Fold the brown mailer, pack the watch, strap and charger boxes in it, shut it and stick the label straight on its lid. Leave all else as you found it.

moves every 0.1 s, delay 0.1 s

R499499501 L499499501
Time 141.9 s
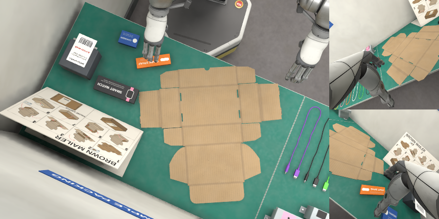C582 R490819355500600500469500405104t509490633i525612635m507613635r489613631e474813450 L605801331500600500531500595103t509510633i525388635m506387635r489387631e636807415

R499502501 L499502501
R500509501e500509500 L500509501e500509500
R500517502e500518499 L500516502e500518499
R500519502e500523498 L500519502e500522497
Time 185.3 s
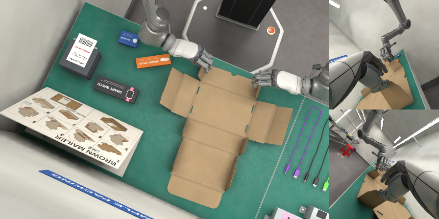C582 R532832337550577460574438474022t516535633i525573635m506574635r489574632e472801446 L581832320436577500574562475022t516465633i525426635m506426635r489426631e697802367

R523514494498500492500t499496501 L478514508502500508500t499504501
R521519494t499494501 L480519507t499506500
R518521495500500500500t499494501 L483521507500500500500t499506500
R513523497500500503500t499495501 L488523506499500497500
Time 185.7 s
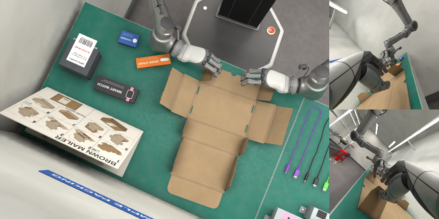C582 R541838334557571458568431475026t516532633i525573635m506574635r489574632e480808444 L572838323429571503568569476027t515469634i525426635m506426635r489426631e689808370

R509523498501500505500t499495501 L492523504498500496500
R505519499501500504500t499496501 L496518502498500496500
R503512500501500503500t499496501 L498512502499500497500
R501506501 L499506501500500498500
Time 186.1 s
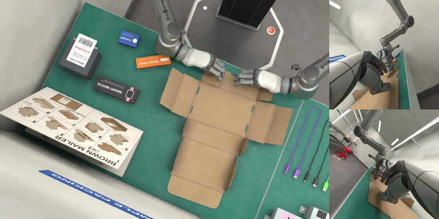C582 R544846333553574459571435475027t515530634i525573635m506574635r489574632e484810441 L569846324433574501571565475030t515472634i525426635m506426635r489426631e685811370

Rt499494501
Rt499492502
Rt498491502 Lt499503501
Rt498490502 L501499501t499504501
Rt498489502 L504493500499500499500
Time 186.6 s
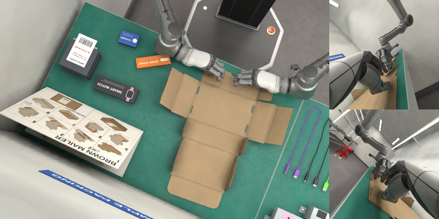C582 R544846333552575459572436475025t516532633i525573635m506574635r489574632e483810441 L569847324434575501572564475027t515470633i525426635m506426635r489426631e684811370

Rt498488502 L508485498499501497500t499505501
Rt498487502 L514472495498501495500t500502501
Rt498486502 L519463493498501493500t500499500e520485489
Rt497485502 L527463491497501493500e524482489
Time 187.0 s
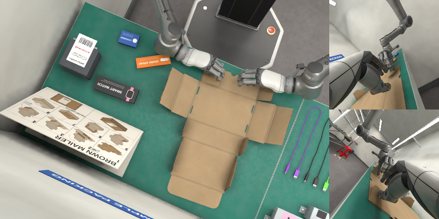C582 R544846333552575459572436475026t516532633i525573635m506574635r489574632e483810441 L573840323438578500575560473032t514474635i525426635m506426635r489426631e688808368

Rt497485502 L534469489498501493500
Rt497484502 L540479486498501495500
Rt497483502 L543489485499500496500
Rt497483502 L539500487
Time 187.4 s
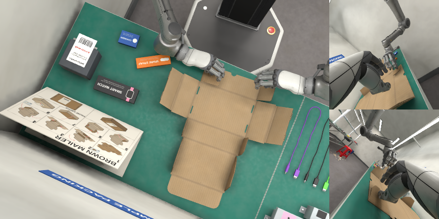C582 R544846333552575459572436475026t515531634i525573635m506574635r489574632e483810441 L587829317445584498580552470030t515473634i525426635m506426635r489426631e699799364

Rt497482502 L532507489500500499500
Rt497482502 L519510493
Rt497481502 L508510497
hold
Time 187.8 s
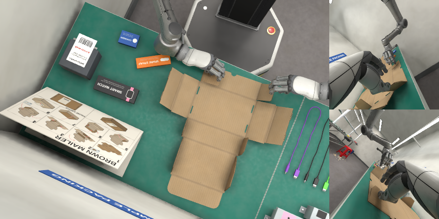C582 R545846333552575459572436475027t515530634i525573635m506574635r489574632e483810441 L599832313446584498581551470030t515473634i525426635m506426635r489426631e706794364

Rt497481501 L500502501
Rt497480501
hold
Rt496479502 L499500500
L497502501
Rt496479502 L494504501
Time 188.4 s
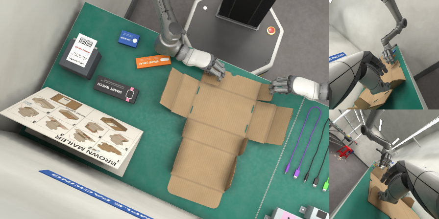C582 R545846333552575459572436475028t515530633i525573635m506574635r489574632e483810441 L599833313446584498581551470030t515473634i525426635m506426635r489426631e706794365

L493505502
Rt496478502 L493505502
L494505503
L494503503
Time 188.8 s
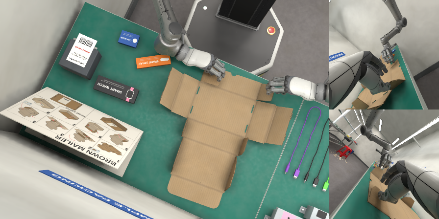C582 R545846333552575459572436475028t515529634i525573635m506574635r489574632e483810441 L596835314447584498581551470030t515473634i525426635m506426635r489426631e704796364

Rt496477501 L493498503500500501500
L491493503500500502500
L485490505502500505500
Rt496476501 L479490508503500509500
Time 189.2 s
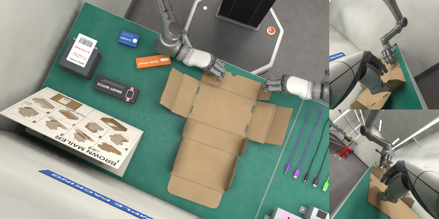C582 R545846333552575459572436475028t515529634i525573635m506574635r489574632e483810441 L593835315445584498580552470030t515473634i525426635m506426635r489426631e703797365

L475494509504500511500
L475500510504500512500
L475507509503500510500
L477513509502500508500
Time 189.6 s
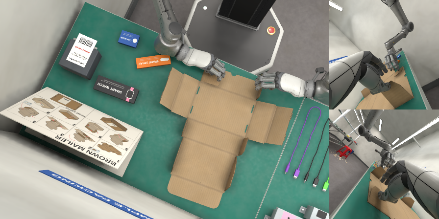C582 R545846333552575459572436475028t515529634i525573635m506574635r489574632e483810441 L584832318434575502572564473030t515473634i525426635m506426635r489426631e697802367

L479518508
L483522507500500500500
L487524505499500496500
Rt496475500 L492523503499500495500
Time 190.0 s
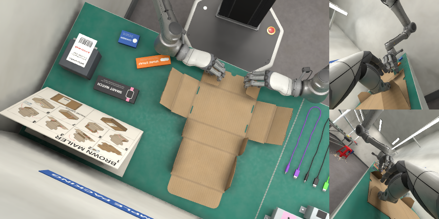C582 R545846333552575459572436475028t515529634i525573635m506574635r489574632e483810441 L575839322429571504568569474029t515472634i525426635m506426635r489426631e689808369

L495518502499500496500
L498512501499500497500
L499508502
Lt499507501
